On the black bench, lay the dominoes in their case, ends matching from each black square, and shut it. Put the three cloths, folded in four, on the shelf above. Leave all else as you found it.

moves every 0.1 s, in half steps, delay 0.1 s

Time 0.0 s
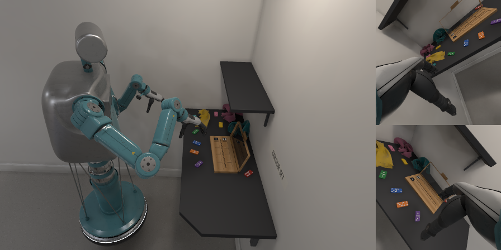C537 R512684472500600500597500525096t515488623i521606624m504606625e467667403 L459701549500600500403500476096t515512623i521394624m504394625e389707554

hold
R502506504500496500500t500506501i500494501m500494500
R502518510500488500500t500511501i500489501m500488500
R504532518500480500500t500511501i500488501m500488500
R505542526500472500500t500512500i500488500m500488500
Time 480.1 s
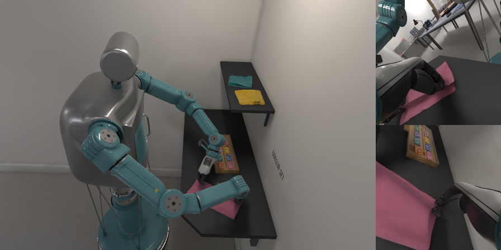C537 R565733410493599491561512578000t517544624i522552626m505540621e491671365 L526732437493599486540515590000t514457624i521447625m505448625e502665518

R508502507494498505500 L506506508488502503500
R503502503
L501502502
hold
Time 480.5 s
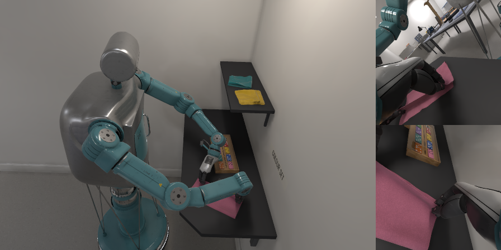C537 R566733412490599487560517578000t517544624i522552626m505540621e494669371 L527733439491597479541522588000t514457624i521447625m505448624e500668519

hold
Rt504538477i495470484
Rt502527485i497479489m500501499 Lt502491496i499505498m499500499
Rt500502497i499498497m499516504 Lt501505500i500494500m499492501
Rt499485501i500508499m499522504 Lt501514501i500487501m499486501
Rt499480501i499514499m499521504 Lt501516501i500486501m500486501
Rt498478502i499514499m501521503 Lm500492500
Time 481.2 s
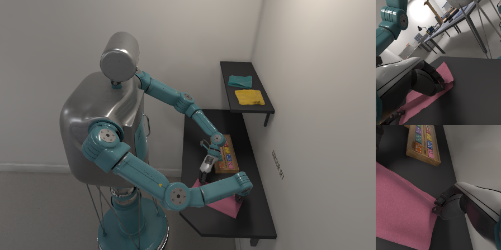C537 R566733411490599487560517578000t517544622i522556626m504550623e494669371 L527733439491597480541522588004t515461624i521443625m504442625e500668519

Rt499490501i499508500m501509501 Lt500505500i500497500
Rt500499500i500501500m501503500
hold
L500498500
R503498501 L499498503
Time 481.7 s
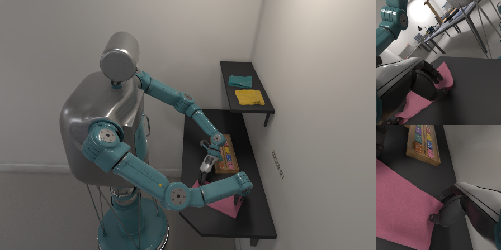C537 R566733411490599487560517578026t515526624i521567625m505567625e494669371 L527733439491597480541522588024t515473624i521434626m504434625e500668519

R503498503 L500498504
R503498503 L500498504
R505498502 L502496505
R506498504 L503496507e506492504
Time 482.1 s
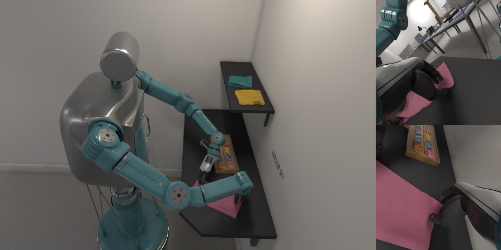C537 R567733412490599487560517578025t515527624i521566625m505567625e495669371 L527732440491598480541522588024t515473624i521434626m504434625e500668520

R506496508 L504498509
R508498512 L505498511
R510500513 L507498515
R510500513 L507500516
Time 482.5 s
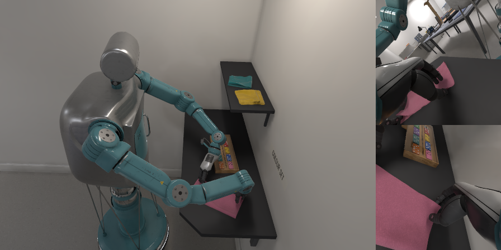C537 R568732414490599487560517578025t515527624i521566625m505567625e496668374 L527732441491597480541522588024t515473624i521434626m504434625e501667521

R511498515 L508500518
R511496515 L507498516
R511496515 L507496515
R509494511 L508492512
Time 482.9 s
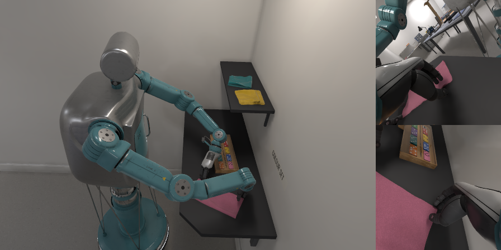C537 R571732417490599487560517578025t515527624i521566625m505567625e498666378 L529731445491597480541522588024t515473624i521434626m504434625e501666523

R507486510 L507486510
R506478508 L506478508
R502474505 L502474505
R502472504 L502472504501500502500
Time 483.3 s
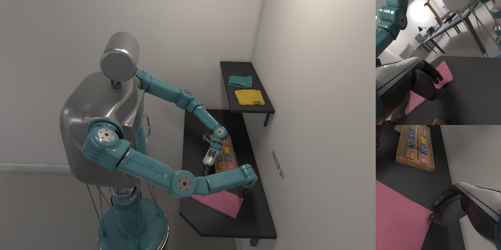C537 R572729419490599487560517578025t515527624i521566625m505567625e499665380 L531728447491597480541522588024t515473624i521434626m504434625e501665525

R501482502 L502482504
R501492502
L500500500
hold
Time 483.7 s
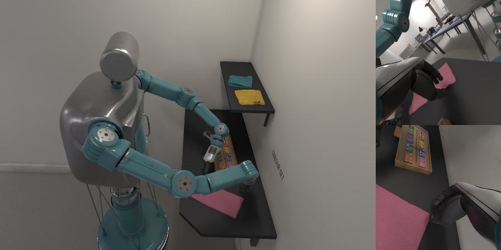C537 R573725419490599487560517578025t515527624i521566625m505567625e500664379 L531725448491598480541522588024t515473624i521434626m504434625e502663527

Rt500498500i500502500m500502500 Lt500503500i500497500m500497500
R499498498 Lt500506500i500494500m500494500
R499496494502502499500 L499500498500498500500
R498494490503504501500 L500498496500496500500
R496490486504506500500 L500498496502492499500
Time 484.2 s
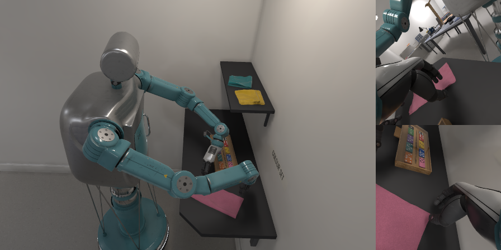C537 R573725419490599487560516578028t515526624i521568625m505569625e499664378 L531725448491597480541522589034t515478624i521429626m504429625e502663527

R496486482506506499500 L502496495502490499500
R495482478506508499500 L501496493502488499500
R492478473506510499500 L501496493502486499500
R492474468508512499500 L501496493502484499500e504488514
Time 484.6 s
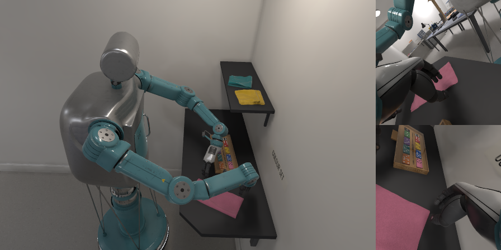C537 R572722415490599491564513576028t515525624i521568625m505569625e498665373 L531724447492598480534521592036t515479624i521428626m504428625e502663528

R492472467511514500500e482498449 L502494490502482499500
R490472463511514500500 L503492488504478500500
R491468460513514499500 L502492486504476500500
R490468458513516499500t500499500i500501500 L502492486504476498500
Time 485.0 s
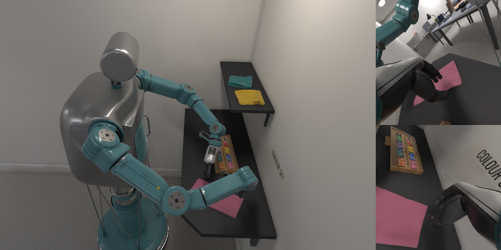C537 R570716408490600499571508570028t515525624i521568625m505569625e494665362 L532723445495598482521519596036t515479624i521428626m504428625e502660531

R487468457513516501500 L502492486504474498500
R483470457513516501500 L504492485506472499500t500502500i500498500m500498500
R480472456513518499500 L505494482506470499500t500508500i500492500m500492500
R476476456512520497500 L504496480504470500500
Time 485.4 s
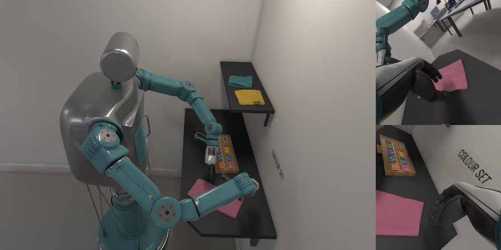C537 R567709400491599510579501561029t515525624i521569625m505569625e487665352 L533721442499599485502515599037t515479624i521427626m504427625e504656532

R474478457509520496500 L504498479503470501500
R474480457509518496500 L505500478503468501500
R473482459510518498500 L507502477503466503500e512480477
R474482461510518498500 L506502475503466503500
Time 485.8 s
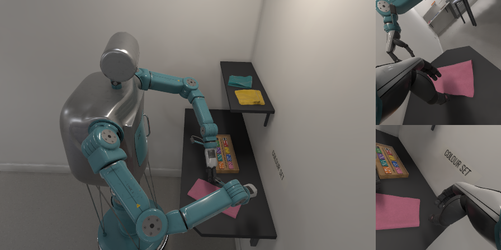C537 R562704391496598518587494549029t515525624i521569625m505569625e478665342 L534721437502599488480512597051t515486624i521420626m504420625e506650530

R475484463507516497500 L506502475505466502500
R476486467507514497500 L508502474505466502500
R481488471505512498500 L509504476503466503500
R484488474506512499500 L509504476503466501500
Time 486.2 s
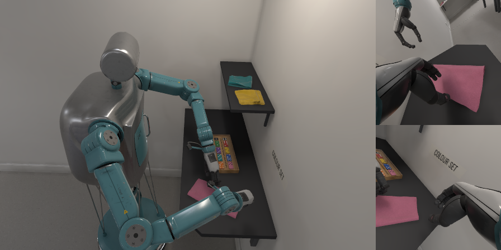C537 R557700383501597525592489537029t515525624i521569625m505569625e468664334 L535721432503600493457508590052t515487624i521420626m504420625e507652524

R487492480506510499500 L510502478504468500500
R489494485504506498500 L508502479504468500500t500501500i500499500m500499500
R493496490502504499500 L508506479503470501500
R497496493 L508508479503470501500
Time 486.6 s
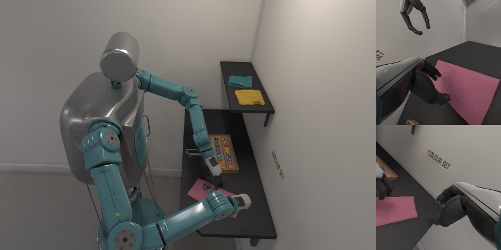C537 R554698379504596528594487530029t515525624i521569625m505569625e463662330 L537722427503600496436505577052t515487624i521420626m504420625e506658518

R497498497 L508510479503472503500
L508512479503474503500e497508460
L507516481503478501500e496508462
L506516484501480502500e492510467
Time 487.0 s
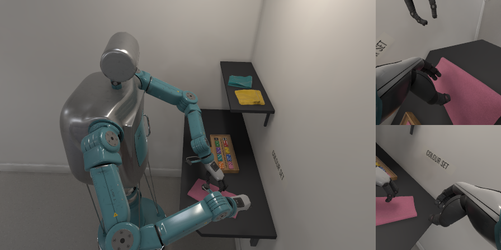C537 R553698378505596528595487529029t515525624i521569625m505569625e462662329 L539724423501600499421502562053t515487624i521419626m504419625e505661509

L505516487501480502500e491512469
L504516489501482502500
L503518492
L504516494500496500500
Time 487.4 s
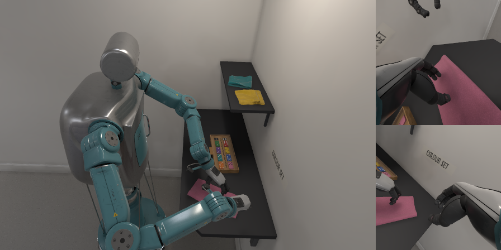C537 R553698378504596528595487529029t515525624i521569625m505569625e462662329 L540728420500600500413500550053t515487624i521419626m504419625e503664503

L503516497
L499516498e491514495
L500512500e488518499
L500506500e491516500
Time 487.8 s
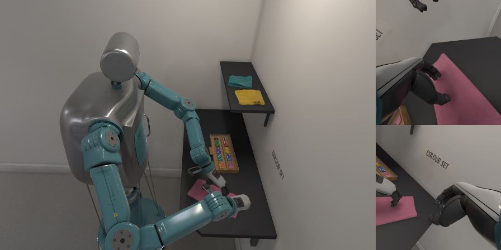C537 R553698378504596528595487529029t515525624i521569625m505569625e462662329 L540731419500600500412500548053t515487624i521419626m504419625e501666501

hold
L500500500
hold
hold
L500502500
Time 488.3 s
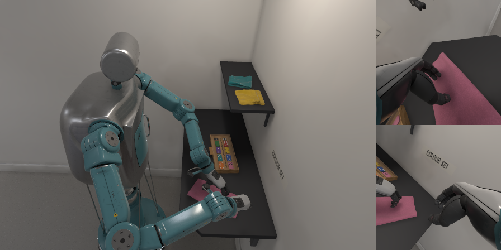C537 R553698378504596528595487529029t515525624i521569625m505569625e462662329 L540732419500600500412500548053t515487624i521419626m504419625e500668501

L500506500
L500508500
L500506500
L500504500
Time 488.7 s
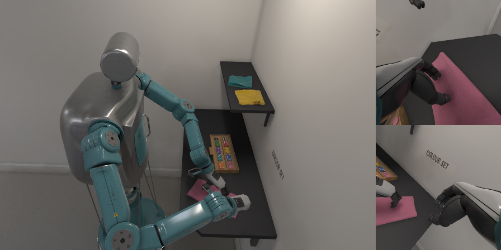C537 R553698378504596528595487529029t515525624i521569625m505569625e462662329 L540733419500600500412500548053t515487624i521419626m504419625e500668501

hold
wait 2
L500502500
L500504500
L500508500
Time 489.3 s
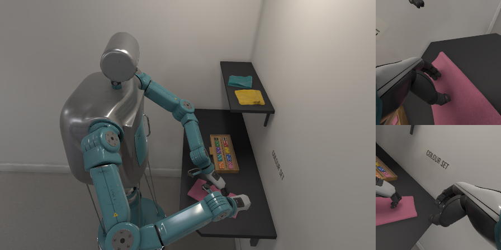C537 R553698378504596528595487529029t515525624i521569625m505569625e462662329 L540733419500600500412500548053t515487624i521419626m504419625e500669500

L500508500
L500508500
L500508500
hold
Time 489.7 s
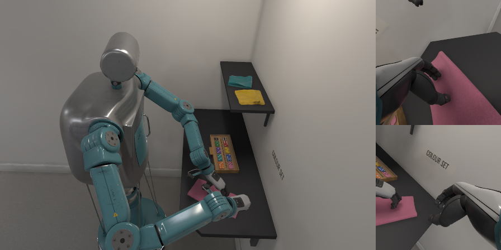C537 R553698378504596528595487529029t515525624i521569625m505569625e462662329 L541735419500600500412500548053t515488624i521419626m504419625e499669500

R502502499 Lt501500500i500499500
Lt501494500i500505500m500505500
hold
Li500505500
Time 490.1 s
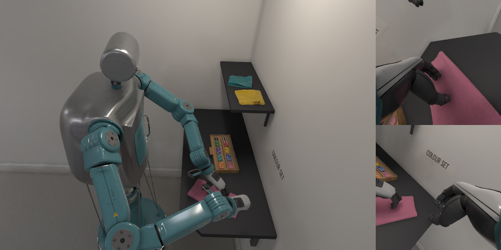C537 R553698378504596528595487529029t515525624i521569625m505569625e462662329 L541735419500600499412501548051t515487624i521421626m504421625e499669500

Lt500495500i500505500m500504500
Li500505500m500504500
L499506503t500496500i500505500m500504500
Lt500496500i500506500m500504500
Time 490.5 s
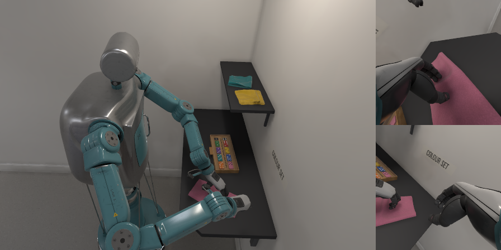C537 R553698378504596528595487529029t515525624i521569625m505569625e462662329 L541735419500600499412500548041t515483624i521426626m504426625e499669500

Lt500496500i500505500m500504500
L499508503t500496500i500506500m500504500
Lt500495500i500506500m500504500
Li500506500m500504500
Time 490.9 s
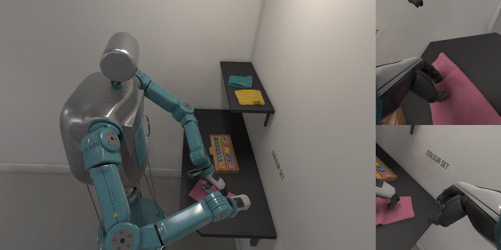C537 R553698378504596528595487529029t515525624i521569625m505569625e462662329 L540734419500600499412501548033t515480624i521432626m504431625e499669500

Lt500495500i500506500m500504500
Lt501495500i500506500m500504500
Lt501495500i500506500m500504500
Lt500495500i500506500m500504501
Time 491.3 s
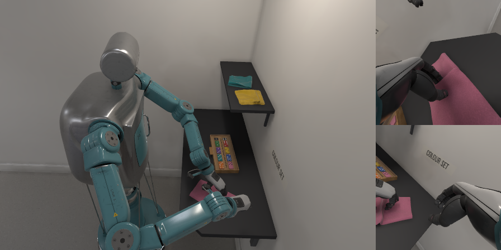C537 R553698378504596528595487529029t515525624i521569625m505569625e462662329 L540734419500600499412500548023t515475624i521439626m504436625e499669500

L501506502t500495500i500506500m500504501
Lt500494500i500506500m500505500
L499508503t500494500i500507500m500506500
Lt500495500i500507499m500506500
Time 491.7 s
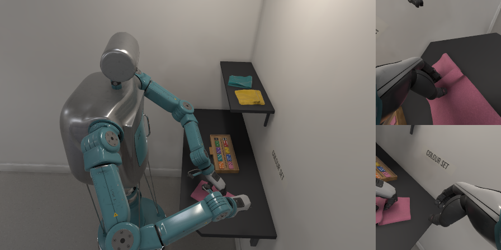C537 R553698378504596528595487529029t515525624i521569625m505569625e462662329 L541734419500600499412501548011t515469625i521445626m504442626e499669500

Lt500495500i500507498m500505500
Lt500494500m500506500
Lt500494500m500506500
Lt500499500i500501500m500506500
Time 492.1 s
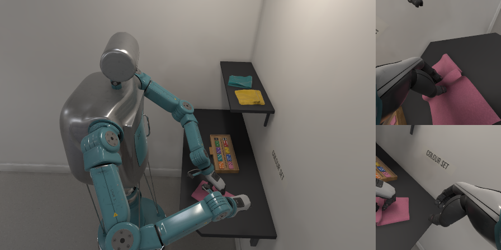C537 R553698378504596528595487529029t515525624i521569625m505569625e462662329 L540734419500600499412500548002t515466625i521449626m504448626e499669500

Lt501488497i499507498m500504498
Lt503472489i498518492m501509495
Lt505458479i497527486m502513492
L502508504t507455475i497529484m502515491
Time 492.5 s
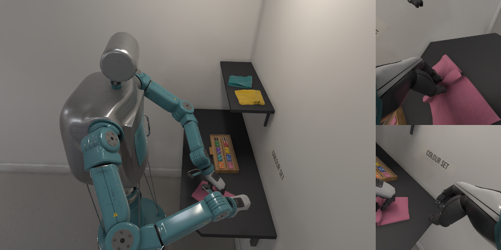C537 R553698378504596528595487529029t515525624i521569625m505569625e462662329 L540734419500600499412500548000t514465625i521451625m504450626e499669500

L502508504t507455475i497528484
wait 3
L501506502
hold
L500508500
hold
hold
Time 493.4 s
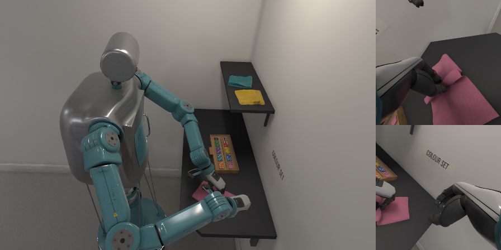C537 R553698378504596528595487529029t515525624i521569625m505569625e462662329 L541734419500600500412500548000t515465625i521452625m503452625e499669500

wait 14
L500502500
L499502503
L499498503
L499492503
L501484502
L500480500
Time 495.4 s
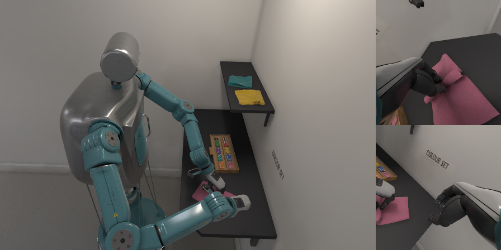C537 R553698378504596528595487529029t515525624i521569625m505569625e462662329 L540733419500600500412500548000t515465625i521452625m503452625e500669501

L500476500
R500500500 L500472500
L501468502
L501466502502498499500
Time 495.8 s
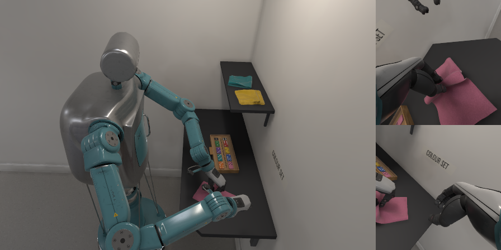C537 R553698378504596528595487529029t515525624i521569625m505569625e462662329 L540728419500600500412500548000t515465625i521452625m503452625e501667502

L499464503
L498462501
L499462503
L497462503e511478510
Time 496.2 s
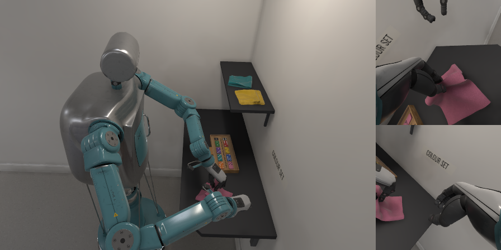C537 R553698378504596528595487529029t515525624i521569625m505569625e462662329 L540720420500600500412500547000t515465625i521452625m503452625e503664503

L497462503499500498500
L498460505498498496500
L496462506
L496462506499500498500
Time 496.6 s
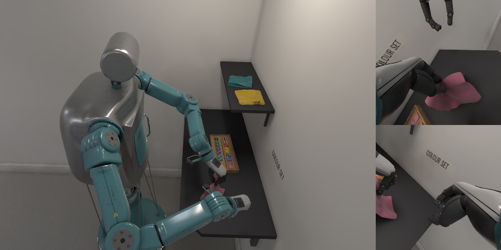C537 R553698378504596528595487529029t515525624i521569625m505569625e462662329 L540712421502600500412502547000t515465625i521452625m503452625e505660505

L495464504498500496500
L497466503
L498468505499498498500
L497470503499500498500
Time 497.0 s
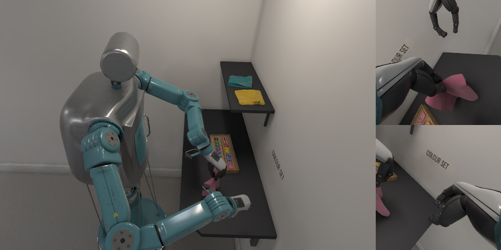C537 R553698378504596528595487529029t515525624i521569625m505569625e462662329 L539704422504600499412504546000t515465625i521452625m503452625e506658507

L497476503499500498500
L497478503e507486506
L499482503499500498500e506486504
L499486503
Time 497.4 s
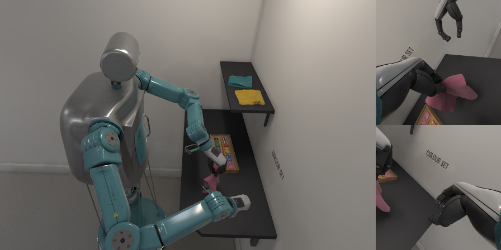C537 R553698378504596528595487529029t515525624i521569625m505569625e462662329 L538698423505600498411506546000t515465625i521452625m503452625e507655509

L498492501
L500494500
hold
hold
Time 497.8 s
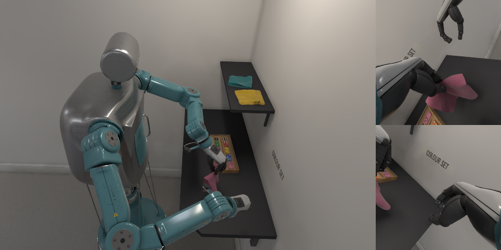C537 R553698378504596528595487529029t515525624i521569625m505569625e462662329 L538696423506600498412506546000t515465625i521451625m503452625e508654509

hold
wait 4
L499498503
L500494504499498498500
L500492509
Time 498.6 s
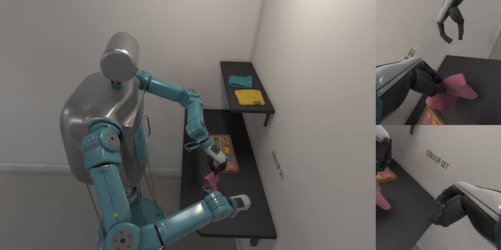C537 R553698378504596528595487529029t515525624i521569625m505569625e462662329 L538696423506600498412506546000t515465625i521451625m503452625e508654509

L499490512
L500486515499500498500
L498484516
L500482520499498498500
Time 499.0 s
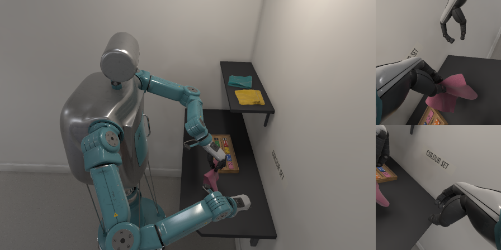C537 R553698378504596528595487529029t515525624i521569625m505569625e462662329 L538694425507600497411508545000t515465625i521451625m503452625e508653512

L498480521499498498500
L498476525498498496500
L498474529498498496500
L498468534497498497500
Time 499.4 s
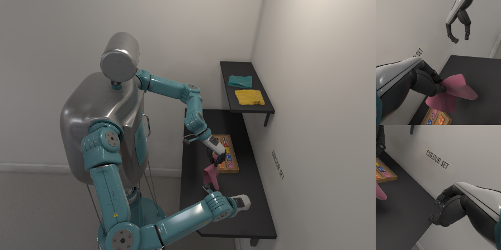C537 R553698378504596528595487529029t515525624i521569625m505569625e462662329 L538689430509599496411510544000t515465625i521451625m503452625e508652516

L499464538497496497500
L498462540498496495500e499478538
L498460540498498495500
L498458545498496495500
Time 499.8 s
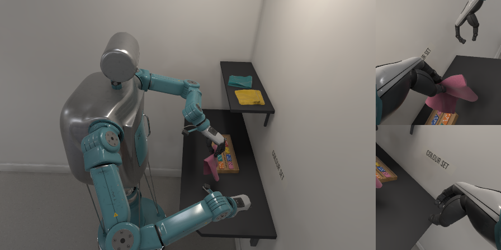C537 R553698378504596528595487529029t515525624i521569625m505569625e462662329 L538682438513599494410514542000t515465625i521451625m503452625e508649524

L498454549498496495500
L497452552498496495500
L498454554498496495500
L499456557498494495500
